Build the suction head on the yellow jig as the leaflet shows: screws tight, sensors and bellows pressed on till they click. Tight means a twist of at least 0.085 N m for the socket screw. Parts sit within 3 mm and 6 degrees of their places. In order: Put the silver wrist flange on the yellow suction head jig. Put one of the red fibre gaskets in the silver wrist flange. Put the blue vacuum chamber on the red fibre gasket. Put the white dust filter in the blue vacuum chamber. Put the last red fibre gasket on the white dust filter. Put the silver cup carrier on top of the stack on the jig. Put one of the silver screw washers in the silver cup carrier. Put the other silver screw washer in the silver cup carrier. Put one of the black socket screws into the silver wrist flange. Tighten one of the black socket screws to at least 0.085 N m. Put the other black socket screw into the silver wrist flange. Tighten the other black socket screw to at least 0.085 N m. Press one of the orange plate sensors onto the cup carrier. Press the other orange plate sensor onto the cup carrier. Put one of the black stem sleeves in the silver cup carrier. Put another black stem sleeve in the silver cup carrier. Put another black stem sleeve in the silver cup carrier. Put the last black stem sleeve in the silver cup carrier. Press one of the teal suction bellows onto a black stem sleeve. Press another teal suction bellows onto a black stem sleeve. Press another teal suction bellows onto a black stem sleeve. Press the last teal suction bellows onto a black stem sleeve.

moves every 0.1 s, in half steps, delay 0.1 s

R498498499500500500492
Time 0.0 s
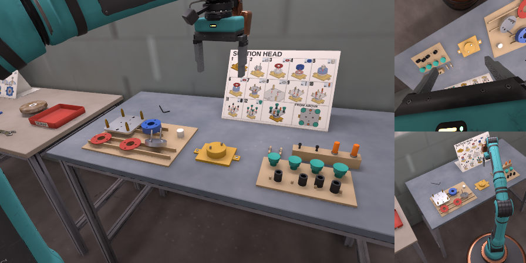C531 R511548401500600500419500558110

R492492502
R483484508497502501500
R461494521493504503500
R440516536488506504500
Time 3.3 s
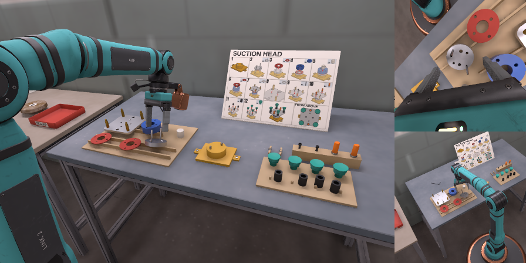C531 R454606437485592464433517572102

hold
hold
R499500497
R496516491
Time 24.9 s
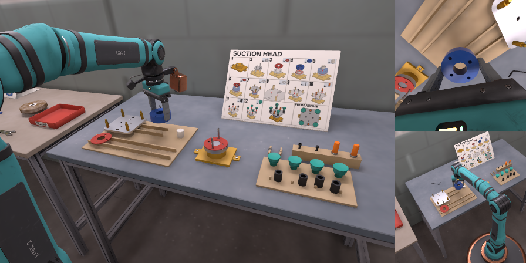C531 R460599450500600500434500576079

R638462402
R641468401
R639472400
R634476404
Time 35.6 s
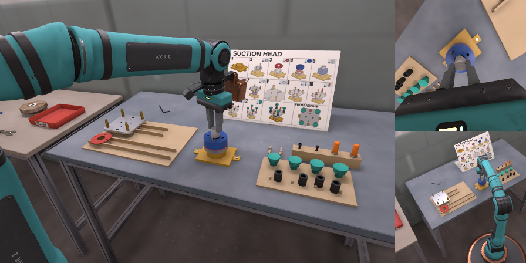C531 R507599417500600500434500575026

R498530499
R498522499
hold
hold
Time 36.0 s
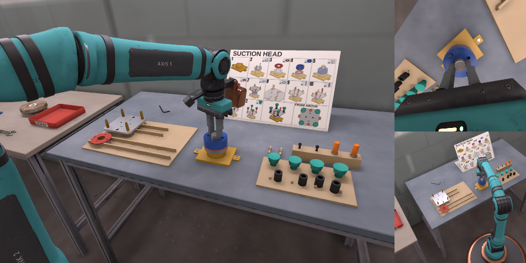C531 R507605417500600499434500576026

hold
R499498497500500500540
R499498497500500500540
R498498499500500500540
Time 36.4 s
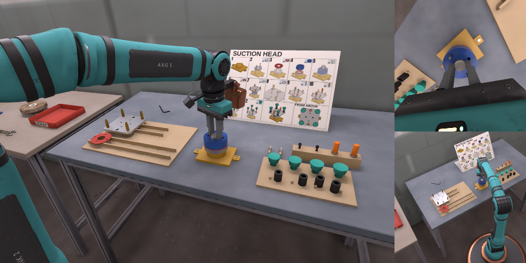C531 R507605417500600500434500576037

R498498499501500498538
hold
hold
R498494499
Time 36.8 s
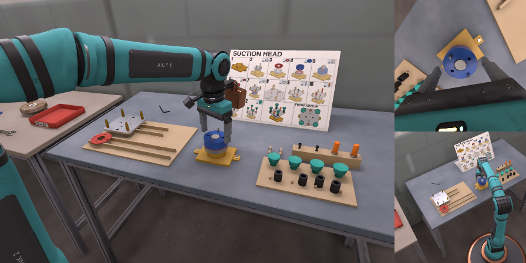C531 R507605417500600500434500576096

R496480500
R487462502
R461452509
R431452516
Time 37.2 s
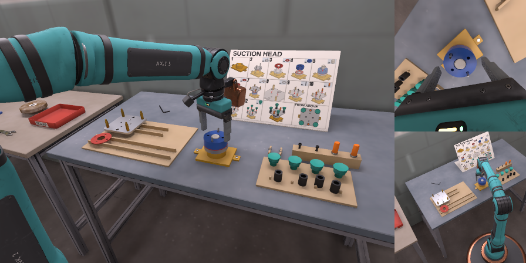C531 R506603417501600500434500576096

R392464530
R361474539
R342488543
R333498545
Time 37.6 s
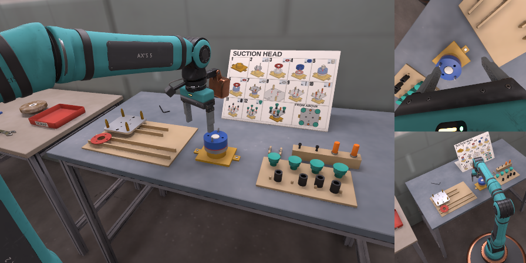C531 R494597420501600500434501576096

R332506544501500503500
R332510544
R333512545
R331516546
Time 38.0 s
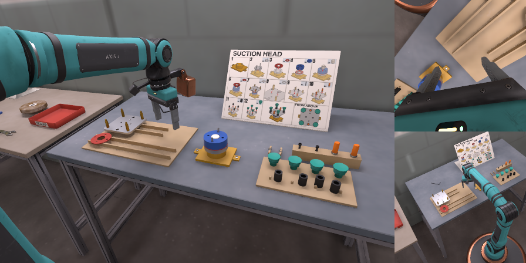C531 R463597429501600500434501575096

R331518546
R331518546
R333520545
R333522545
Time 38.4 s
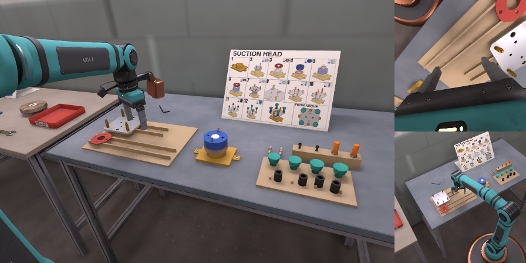C531 R434600437501600500434501576096

R337526543
R348528540
R376532534
R408534523
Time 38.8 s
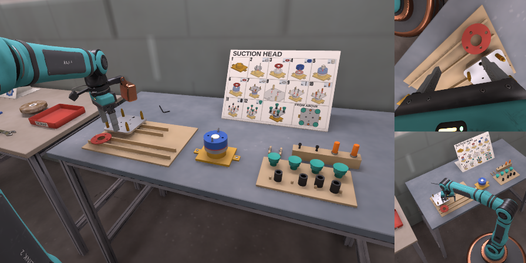C531 R407604445501600500434501575096

R448536512
R476536504
R494528499
R498518499
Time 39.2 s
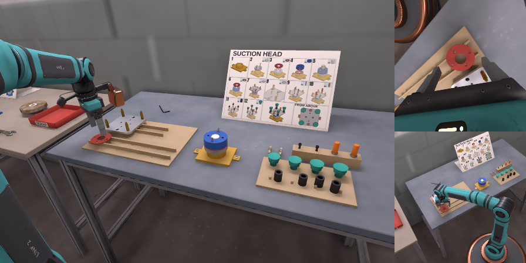C531 R395610448501600500434501576096

hold
hold
R501498498
hold
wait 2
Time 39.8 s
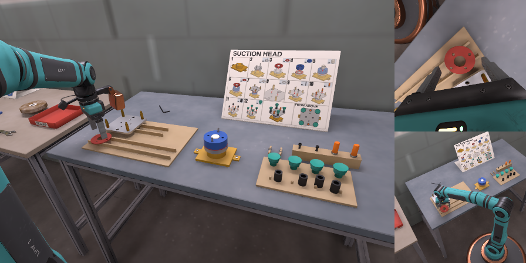C531 R395613449500600500434500576096

hold
R502498497
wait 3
R500512496
R500526496
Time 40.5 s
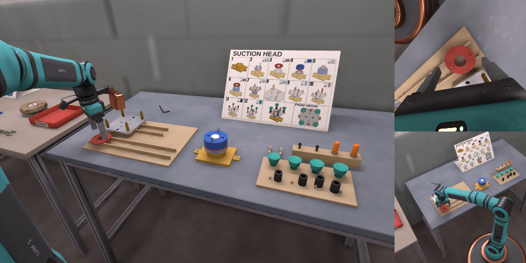C531 R395613449500600500434500576096

R500532496
R502528497
R502516497
hold
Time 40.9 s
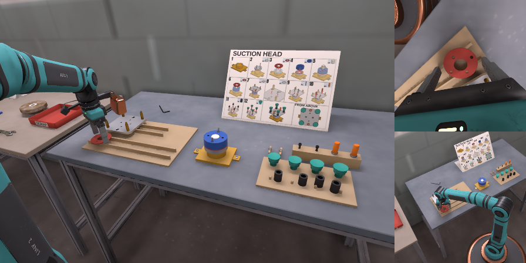C531 R395618448500600500434500576096

hold
hold
R499498497500500500460
R499498497500500500460
R499498497500500500460
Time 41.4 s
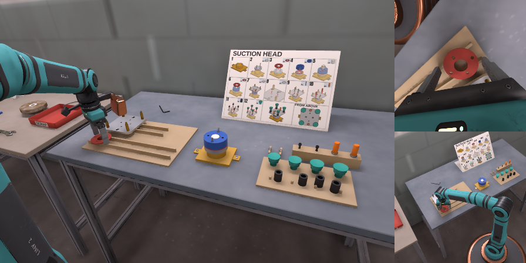C531 R395619448500600500434500576093

R501498498500500500490
R501488498500500500490
R502468497500500500490
R516448493500494500500
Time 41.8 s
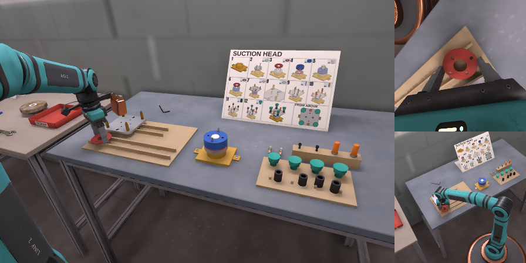C531 R395619448500600500434500576079

R539438486500484500500
R575440478500470500500
R613444466500456500500
R643450459501444498500
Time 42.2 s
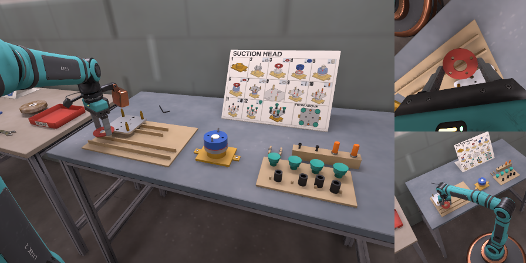C531 R403609446500600500426500568079

R659456452501436498500
R666462452501434498500
R667466450499432497500
R670470450499432497500
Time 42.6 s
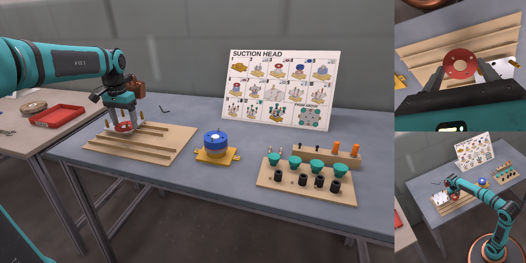C531 R429602439499600500407499537079

R670472450499432497500
R670474450499432497500
R670476450499432497500
R671478451499432497500
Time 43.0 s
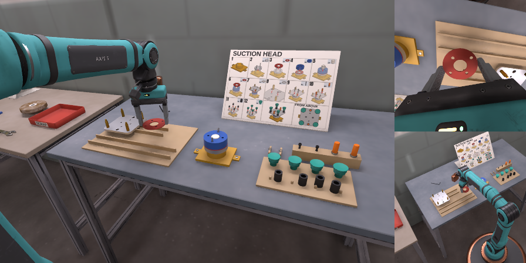C531 R458597430499600500400499497079

R671480451499432497500
R669482451499432497500
R663486453499434497500
R644494457499442497500
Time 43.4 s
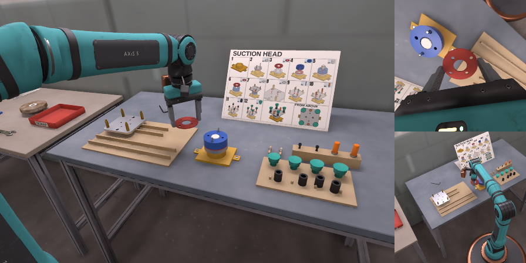C531 R487594422500600501409500458079

R615506465498454499500
R578518476498468499500
R541528487
R515528495
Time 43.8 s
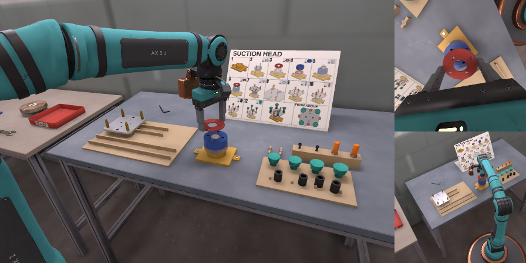C531 R506595417499600500424500436079

R501522498
R498512499
R498506499
hold
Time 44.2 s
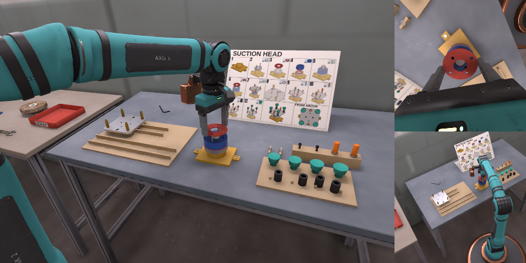C531 R507599416500600500424500435079

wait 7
R497498501
hold
hold
hold
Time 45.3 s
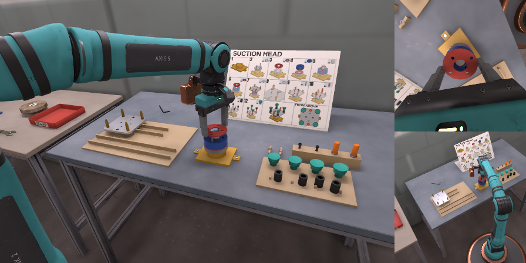C531 R506600417500600500424500435079

R498502499
R497506501
R497512501
R498514499
R498516499
